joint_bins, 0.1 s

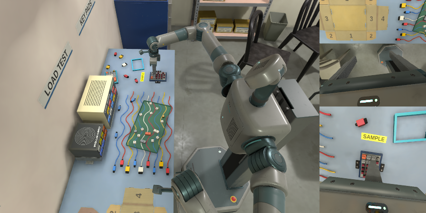R joints 71 87 -76 101 -92 86 -158, 458 -617 42, 0 0 -100, -14 -99 0, 0. L joints 115 65 -85 125 -65 106 -115, 430 335 273, 0 0 -100, 0 -100 0, 128. Torso joints 699. Base. Camera 512 476 1119, -5 -58 -81, -100 10 -1

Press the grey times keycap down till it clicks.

125 127 126 126 127 124 127 0 128 127 128 127 128 128 128 255 128 128 128 128
